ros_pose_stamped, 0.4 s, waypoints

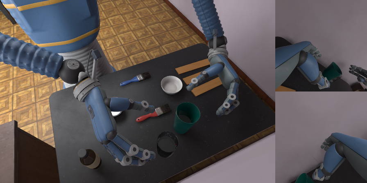R 932 174 217, 41 78 -47, 88 -47 0, 130, tips 26 -3 198, 37 153 200, 8 152 200, -22 153 194. L 870 476 127, 32 -91 -25, -95 -33 -1, 129, tips 27 2 198, 37 -152 200, 7 -152 200, -22 -153 194. Camera 1093 90 722, -52 19 -83, 39 92 -4
right_pose: {position: {x: 0.9320, y: 0.1741, z: 0.2170}, orientation: {x: -0.735, y: -0.443, z: -0.439, w: 0.265}}
right_gripper: {position: 0.1296}
right_thumb: {thumb_x: 0.0262, thumb_y: -0.0032, thumb_z: 0.1980}
right_index: {index_x: 0.0368, index_y: 0.1525, index_z: 0.1999}
right_middle: {middle_x: 0.0075, middle_y: 0.1519, middle_z: 0.1998}
right_ring: {ring_x: -0.0219, ring_y: 0.1529, ring_z: 0.1937}
left_pose: {position: {x: 0.8703, y: 0.4763, z: 0.1273}, orientation: {x: 0.642, y: -0.462, z: 0.501, w: 0.352}}
left_gripper: {position: 0.1286}
left_thumb: {thumb_x: 0.0266, thumb_y: 0.0024, thumb_z: 0.1982}
left_index: {index_x: 0.0366, index_y: -0.1519, index_z: 0.2002}
left_middle: {middle_x: 0.0067, middle_y: -0.1523, middle_z: 0.2001}
left_ring: {ring_x: -0.0219, ring_y: -0.1526, ring_z: 0.1938}

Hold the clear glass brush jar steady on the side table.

finished: true
